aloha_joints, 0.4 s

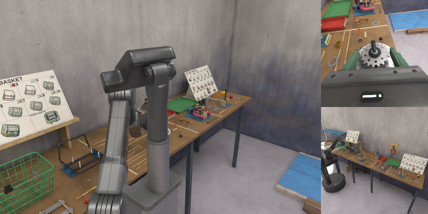R joints 54 52 82 -102 33 -54, 400 -657 143, -4 -87 -49, -100 5 -1, 78. Torso joints 445. Base. Camera -477 346 812, 60 -70 -38, -76 -65 -1
[0.948, 0.900, 1.426, -1.775, 0.581, -0.950, 0.71, 0.445, 0.000, 0.000, 0.000]

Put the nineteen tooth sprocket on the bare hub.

[0.952, 0.914, 1.429, -1.807, 0.581, -0.916, 0.63, 0.445, 0.000, 0.000, 0.000]
